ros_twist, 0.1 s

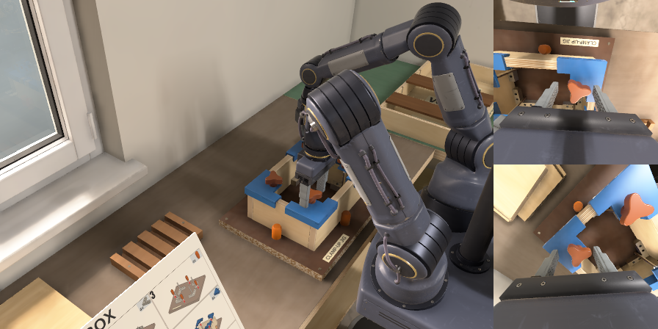R 460 -96 143, 0 0 -100, -81 59 0, 68. L 341 87 141, 0 1 -100, 2 100 1, 68. Base. Camera -67 907 908, 48 -64 -60, -80 -60 1

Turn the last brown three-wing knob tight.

right_twist: {linear: {x: 0.003, y: 0.012, z: -0.004}, angular: {x: 0.00, y: 0.00, z: 2.17}}
right_gripper: {position: 0.068}
left_twist: {linear: {x: 0.013, y: 0.000, z: 0.002}, angular: {x: 0.00, y: 0.00, z: 2.16}}
left_gripper: {position: 0.068}
cmd_vel: {linear: {x: 0.000, y: 0.000}, angular: {z: 0.00}}
